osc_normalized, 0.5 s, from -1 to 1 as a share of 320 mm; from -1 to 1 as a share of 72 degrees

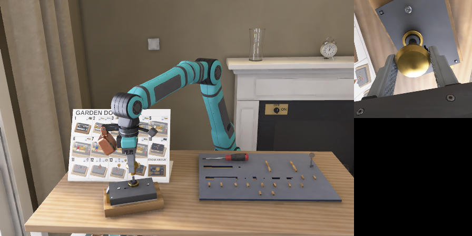R 760 -387 141, 0 0 -100, 99 13 0, 45. Camera 1789 -126 681, -94 -9 -33, -8 100 -3

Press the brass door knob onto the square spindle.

[0.000, 0.000, -0.017, 0.006, 0.008, 0.000, 0.37]
